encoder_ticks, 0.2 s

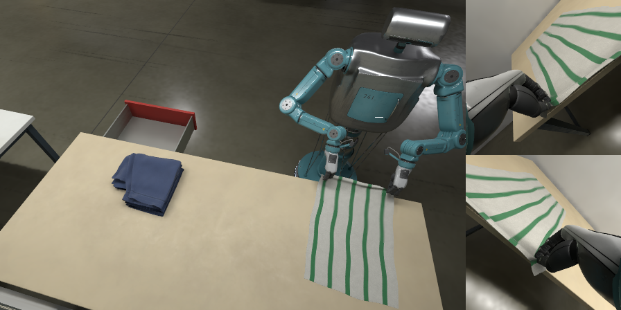R joints 36 36 -53 115 15 -81 57, 467 -155 864, 0 0 -100, 100 1 0, 0, tips 14 46 121, 23 52 125, 4 54 125. L joints 36 31 -52 113 12 -84 57, 473 135 866, 1 0 -100, -100 -1 -1, 0, tips 14 -44 123, 20 -55 125, 4 -51 123. Torso joints 339. Base. Camera 1261 -431 1951, -58 -15 -80, -26 97 1
2458,2453,1440,3354,2217,1126,2701,0,14,46,121,23,52,125,4,54,125,2453,2395,1452,3331,2181,1096,2693,0,14,-44,123,20,-55,125,4,-51,123,339,0,0,2048

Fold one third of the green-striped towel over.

2444,2477,1429,3396,2209,1112,2725,0,19,69,109,19,33,116,5,45,120,2430,2407,1447,3377,2164,1071,2709,0,19,-70,109,19,-34,116,5,-44,120,338,0,0,2048
